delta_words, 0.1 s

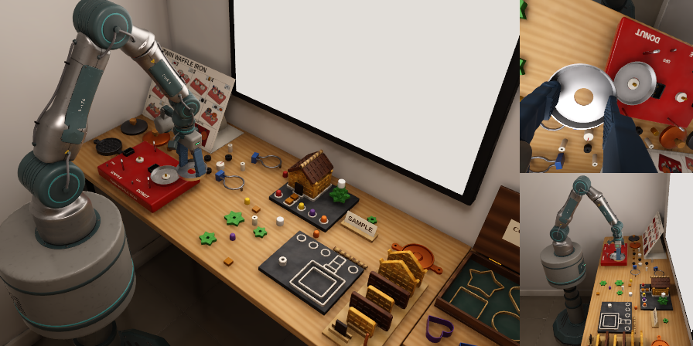R -250 1013 1293, -10 99 8, -74 -13 66, 70. Base. Camera 1139, 0 63 77, 100 0 0

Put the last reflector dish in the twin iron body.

R left 46 up 10 away 32 tipaway 0 open 13 B500500500
